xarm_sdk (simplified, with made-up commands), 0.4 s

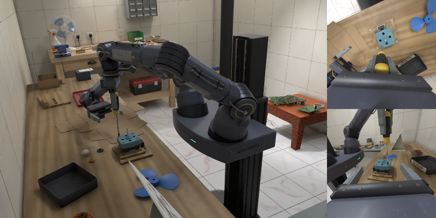R 469 -207 132, -26 96 -7, 97 26 0, 110. L 466 -88 229, 0 0 -100, 43 90 0, 29. Base. Camera 727 977 640, -38 -84 -38, -90 43 -5
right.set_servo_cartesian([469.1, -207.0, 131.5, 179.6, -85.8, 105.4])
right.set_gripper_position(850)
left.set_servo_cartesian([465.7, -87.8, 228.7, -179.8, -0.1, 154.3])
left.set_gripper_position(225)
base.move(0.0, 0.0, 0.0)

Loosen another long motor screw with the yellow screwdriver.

right.set_servo_cartesian([469.5, -207.2, 131.4, 180.1, -85.8, 104.9])
left.set_servo_cartesian([466.0, -88.3, 227.0, -179.9, 0.0, 210.2])
left.set_gripper_position(0)
base.move(0.1, 0.0, 0.0)
